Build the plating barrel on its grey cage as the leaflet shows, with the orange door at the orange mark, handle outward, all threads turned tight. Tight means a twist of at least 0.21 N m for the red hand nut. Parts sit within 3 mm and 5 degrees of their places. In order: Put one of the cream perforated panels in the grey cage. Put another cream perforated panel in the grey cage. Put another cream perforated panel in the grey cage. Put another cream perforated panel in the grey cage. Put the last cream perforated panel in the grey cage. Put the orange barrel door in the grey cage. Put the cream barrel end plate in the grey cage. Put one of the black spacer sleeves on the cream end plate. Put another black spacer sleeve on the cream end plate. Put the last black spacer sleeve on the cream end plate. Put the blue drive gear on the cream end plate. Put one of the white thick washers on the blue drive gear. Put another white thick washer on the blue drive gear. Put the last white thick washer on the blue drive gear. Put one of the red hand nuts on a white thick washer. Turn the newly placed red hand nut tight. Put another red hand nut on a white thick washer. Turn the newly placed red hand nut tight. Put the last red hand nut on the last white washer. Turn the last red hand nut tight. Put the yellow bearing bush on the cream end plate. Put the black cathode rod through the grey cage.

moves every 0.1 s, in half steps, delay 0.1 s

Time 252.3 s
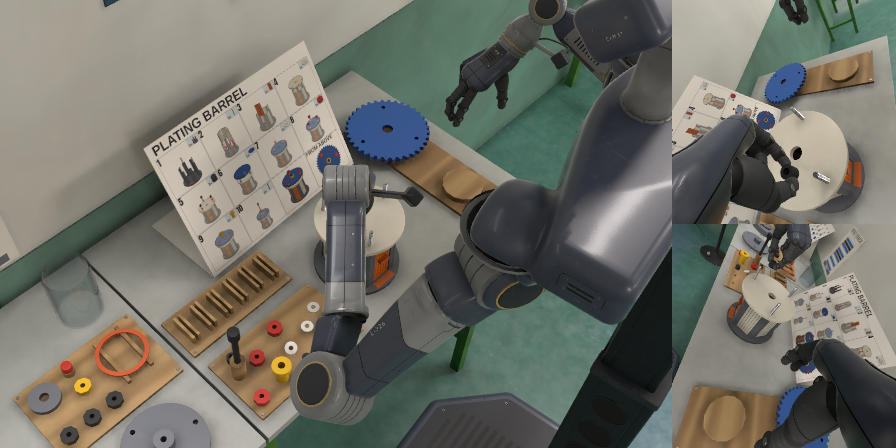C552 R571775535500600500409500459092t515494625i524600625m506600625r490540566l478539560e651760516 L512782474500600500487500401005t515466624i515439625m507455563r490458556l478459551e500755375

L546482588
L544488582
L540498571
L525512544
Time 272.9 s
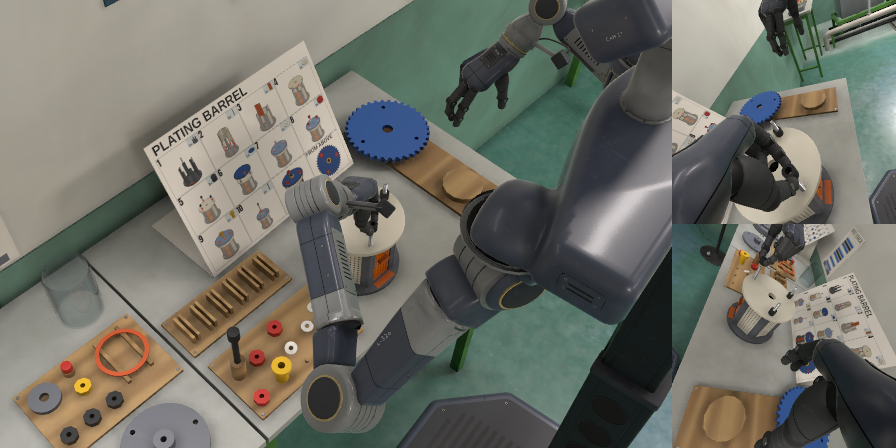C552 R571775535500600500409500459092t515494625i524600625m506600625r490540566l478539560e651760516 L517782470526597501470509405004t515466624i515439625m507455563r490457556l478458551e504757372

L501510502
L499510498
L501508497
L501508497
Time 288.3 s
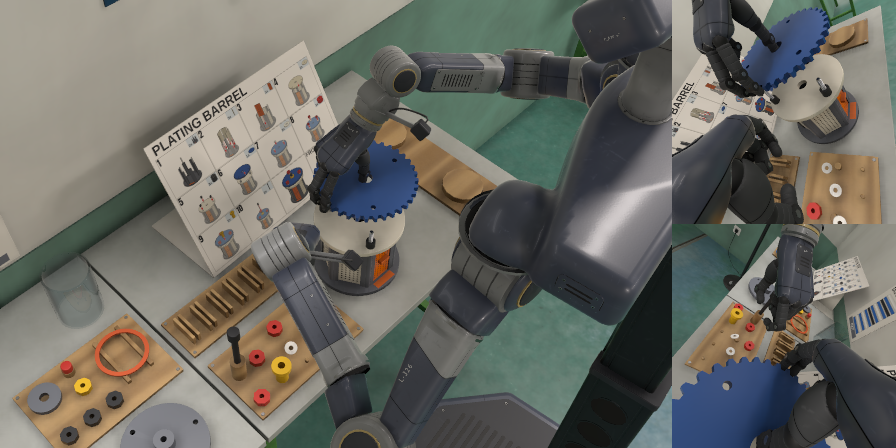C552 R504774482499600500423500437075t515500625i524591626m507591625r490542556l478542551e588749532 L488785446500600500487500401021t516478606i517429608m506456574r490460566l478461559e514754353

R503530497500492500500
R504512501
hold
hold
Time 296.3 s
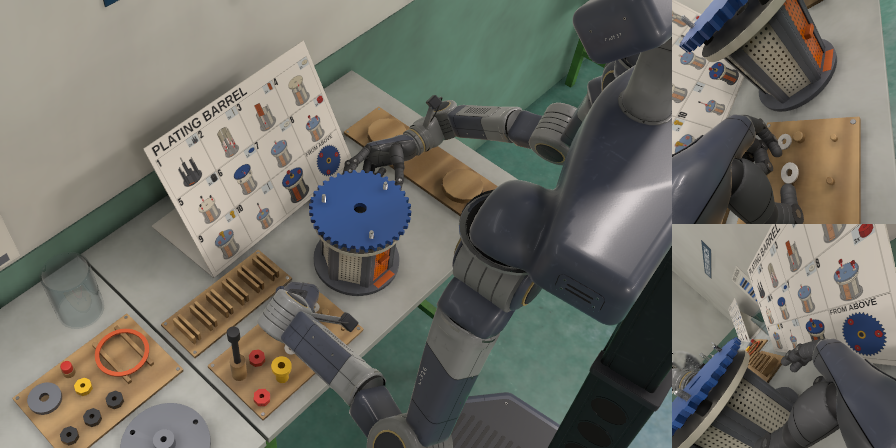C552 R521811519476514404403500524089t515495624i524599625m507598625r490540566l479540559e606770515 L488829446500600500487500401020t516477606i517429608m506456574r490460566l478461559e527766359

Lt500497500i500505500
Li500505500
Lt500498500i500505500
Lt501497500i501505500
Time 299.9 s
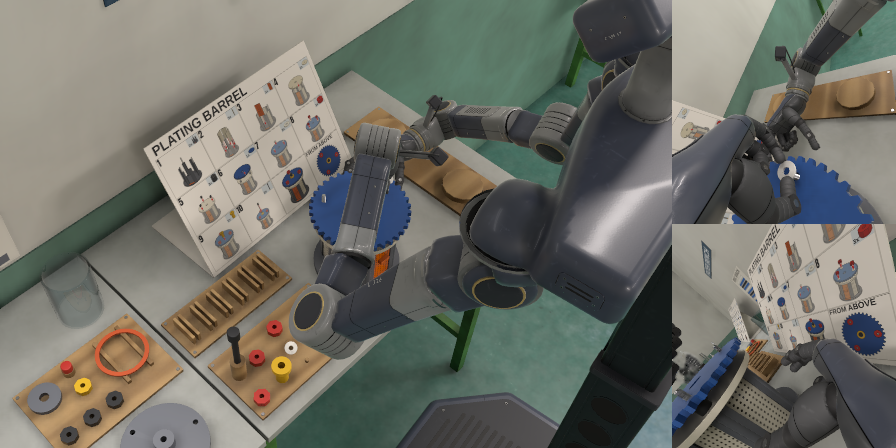C552 R521811519476514404403500524089t515495624i524599625m507598625r490540566l479540559e606769515 L524788501501600500487500401009t518470607i518438609m506455564r490458558l478458552e499757402

L497504499499500492500
L499506498
L501508497
L501508497
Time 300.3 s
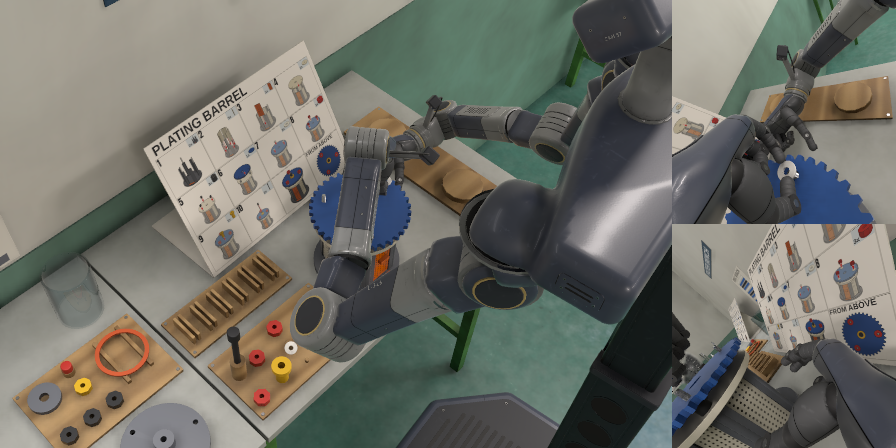C552 R521811519476514404403500524089t515495624i524599625m507598625r490540566l479540559e606769515 L524789501507600499487500401009t518470607i518438609m506455564r490458558l478458552e499757402

L501506497
L501504497
hold
hold
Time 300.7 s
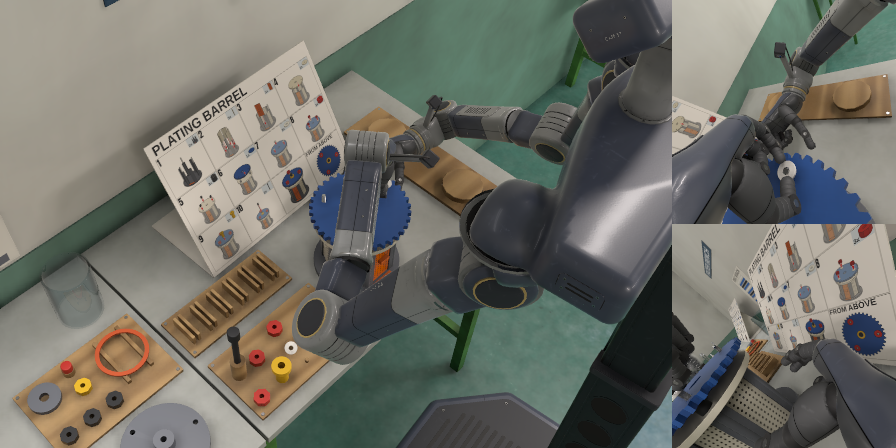C552 R521811519476514404403500524089t515495624i524599625m507598625r490540566l479540559e606769515 L524790500507600499487500401009t518470607i518438609m506455564r490458558l478458552e500758401

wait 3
L501498497
hold
hold
L501504497
L501510497499502498500
L501512497
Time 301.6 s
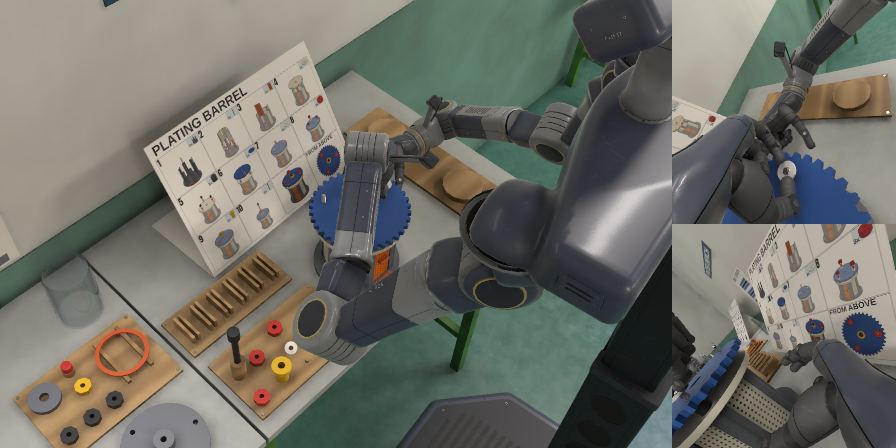C552 R521811519476514404403500524089t515495624i524599625m507598625r490540566l479540559e606769515 L524791500507600499487500401009t518470607i518438609m506455564r490458558l478458552e500758401

L501510497
hold
L501502497
L501500497
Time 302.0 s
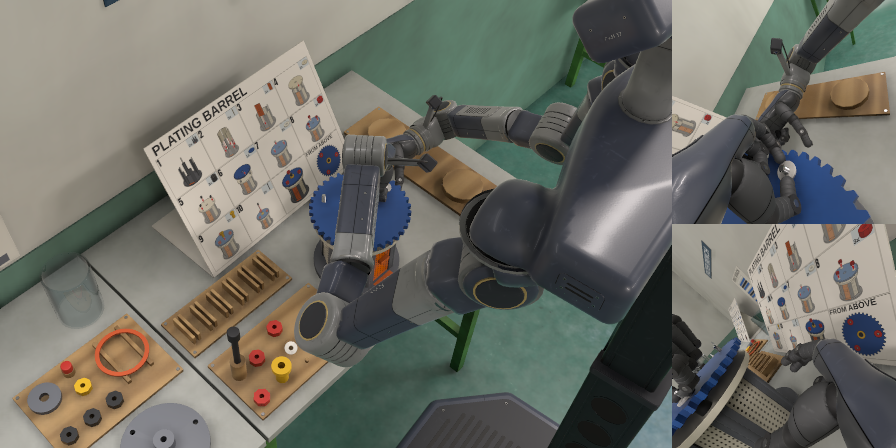C552 R521811519476514404403500524089t515495624i524599625m507598625r490540566l479540559e606769515 L524793500508600499486500401009t518470607i518438609m506455564r490458558l478458552e501759401

hold
Lt499498499i501505497r500499500
Lt499499500i500502499r500499500
Lt500501500i500499500r500501500
Lt500502499i500497500r500501500
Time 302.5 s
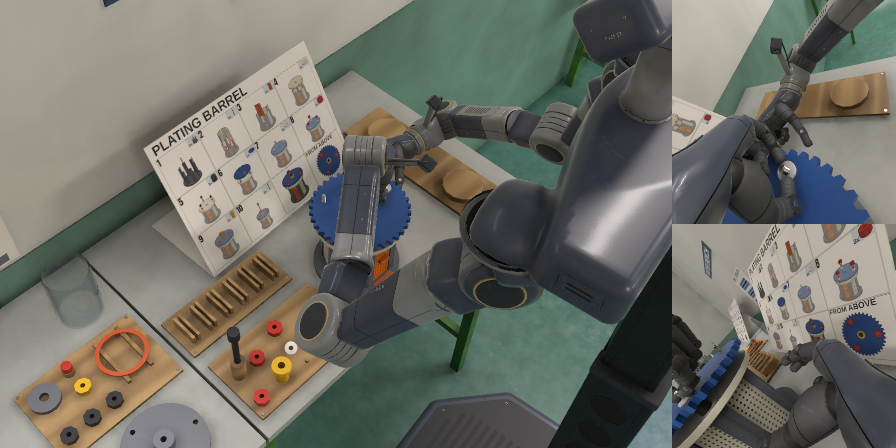C552 R521811519476514404403500524089t515495624i524599625m507598625r490540566l479540559e606769515 L524793500508600499486500401009t518470607i518438609m506455564r490458558l478458552e501759401

Lt500504500i500496500
Lt500506500i499493500m500501503r500500502l500501502
Lt500504500m500500506r500501504l500502504
Li499497499m500501507l500500503
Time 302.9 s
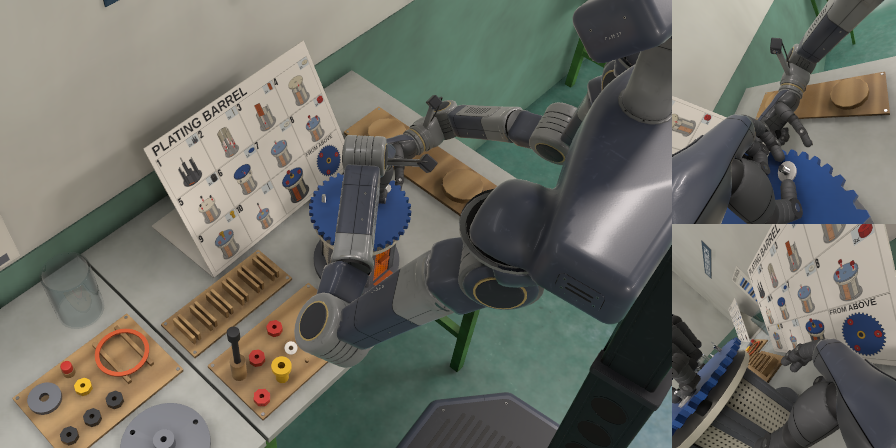C552 R521811519476514404403500524089t515495624i524599625m507598625r490540566l479540559e606769515 L524793500508600499486500401015t517474607i518434609m506456565r490459558l478459552e501759401

L501496497t499502499i499497499m500500506l501501504
L501478497500498500500r500500502l501501504
L498462494m500500502r500500502
L482462472501494502500r500500502
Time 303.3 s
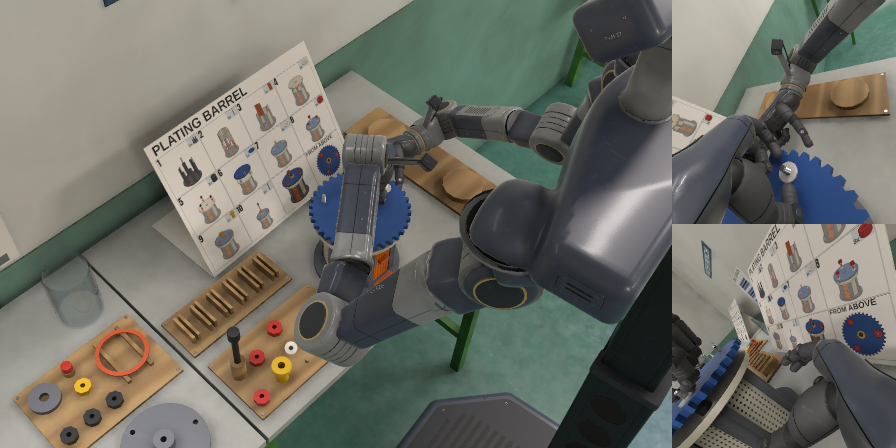C552 R521811519476514404403500524089t515495624i524599625m507598625r490540566l479540559e606769515 L524791500508600499486500401020t517478606i517429608m506456573r490460562l478460557e500758401

L461474447501490502500m500500501r500500502e494498451
L449488428501490502500r500500502e504504429
L442500420499490503500r500500502e516510421
L441506418499490503500e524512420
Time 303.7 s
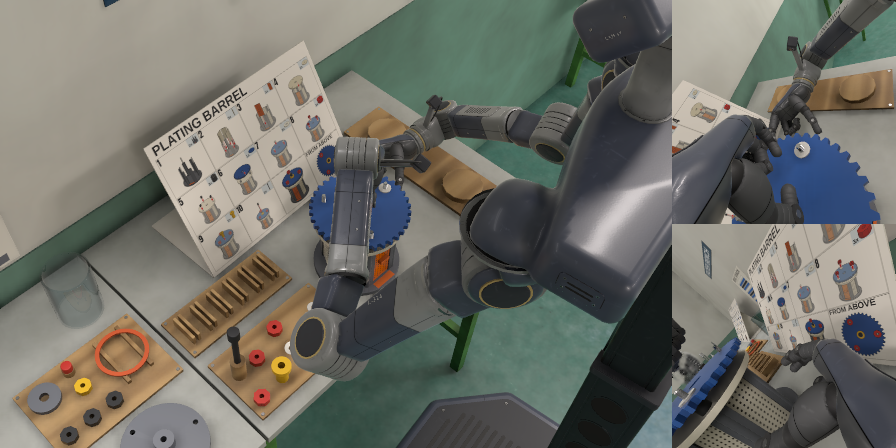C552 R521811519476514404403500524089t515495624i524599625m507598625r490540566l479540559e606770515 L517786491507600500492500400021t517478606i517428608m506456574r490460565l479461559e500758391

L439506419499490503500e529508421
L439506419499488503500e532504426
L440506421499488503500e534502432
L440510421499490503500e534502438
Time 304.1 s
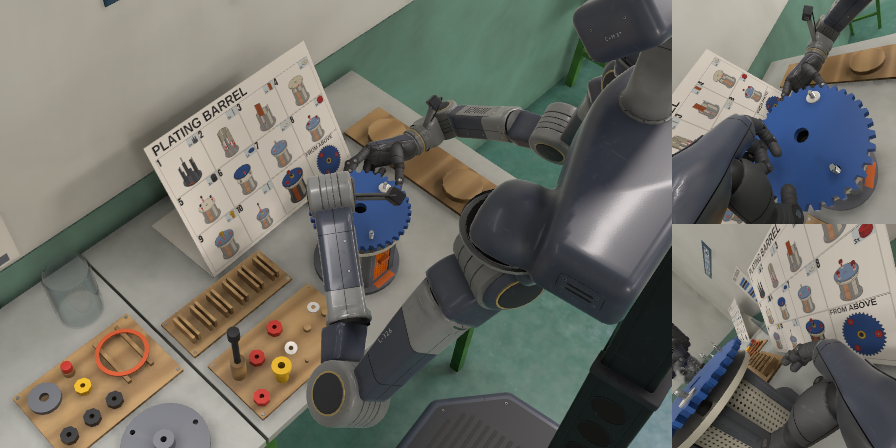C552 R521811519476514404403500525089t515495624i524599625m507598625r490540566l479540559e606769515 L503787473505600500501500400021t517478606i517428608m506456574r490460566l479461559e507760374

L446520425499490503500e539502445
L464550449499488503500e547514463
L484580476499488503500e552524485
L496596493499488504500e552528498
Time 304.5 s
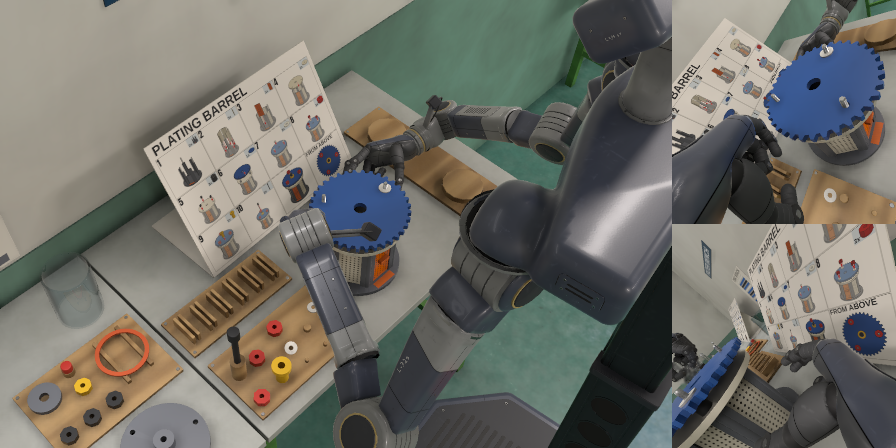C552 R521811519476514404403500524089t515495624i524599625m507598625r490540566l479540559e606769515 L492793458503600501510501400021t517478606i517428608m506456574r490460566l479461559e517762362

L499598498499490504500e548526505
L502594499499490503500e540522508
L504584499499490503500e533518510
L502564499e524514509
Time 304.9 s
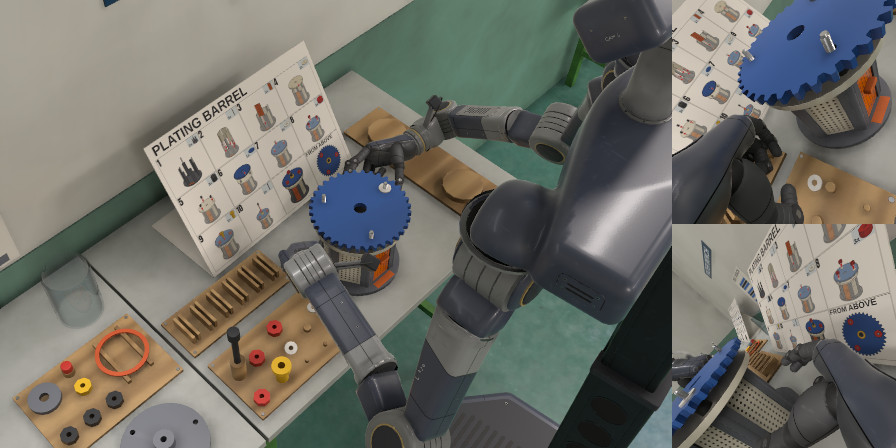C552 R521811519476514404403500525089t515495624i524599625m507598625r490540566l479540559e606769515 L491814457501600500518500402021t517478606i517428608m506456574r490460566l479461559e527768362

L502542499501496502500e515508506
L501520497e507504502
hold
hold
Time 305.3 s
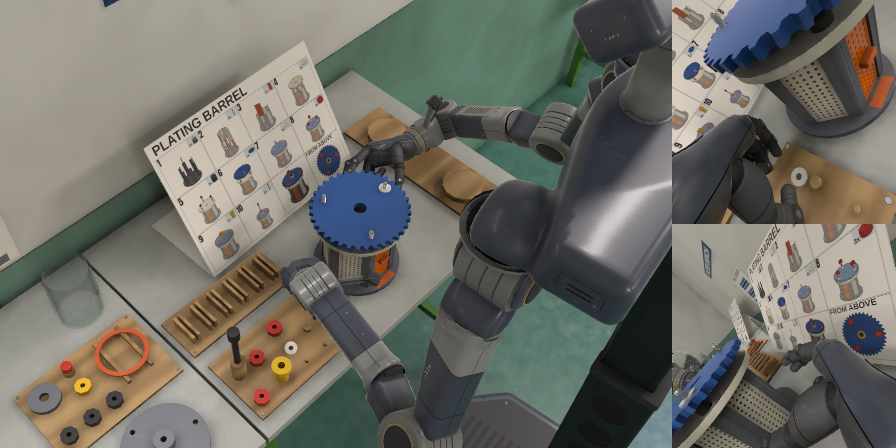C552 R521811519476514404403500524089t515495624i524599625m507598625r490540566l479540559e606769515 L491825457500600500521500402021t517478606i517428608m506456574r490460566l479461559e531770363

hold
L502514499
L502528499
L502528499
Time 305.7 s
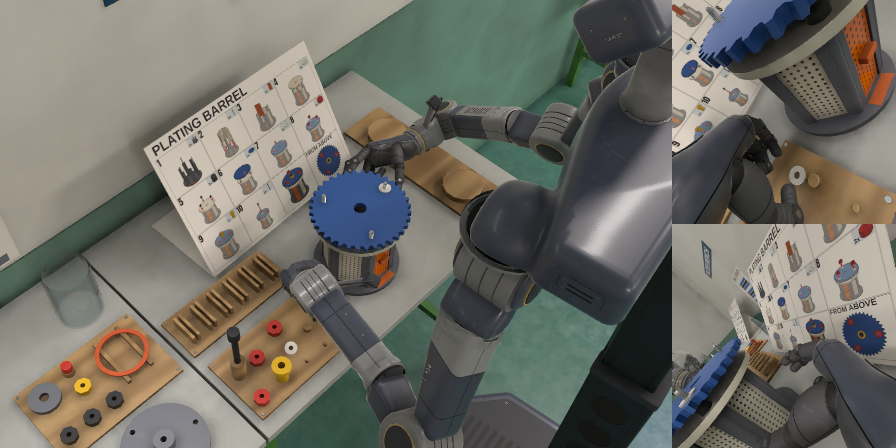C552 R521811519476514404403500524089t515495624i524599625m507598625r490540566l479540559e606769515 L491827457500600500521500402021t517478606i517428608m506456574r490460566l479461559e531770364

L502522499t501496501i501504500
L502518499i501505500
L502516499t501496500i501505500
L501510497t500497500i500505500
